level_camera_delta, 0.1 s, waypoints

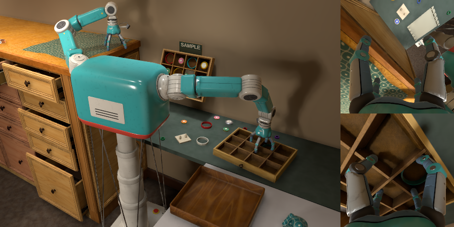R 471 981 1340, 0 100 1, 76 1 -65, 104, tips 0 -59 123, 58 0 123, 0 58 123, -59 0 123. L -340 560 1795, 0 100 0, 90 0 -43, 126, tips 0 73 123, 73 0 123, 0 -73 123, -73 0 123. Base. Camera 1021, -1 50 87, 100 2 0

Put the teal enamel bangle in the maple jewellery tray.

R487475510500500500501t500500500i501500500m500500500r500500500 L500500499500500500500 B500500500
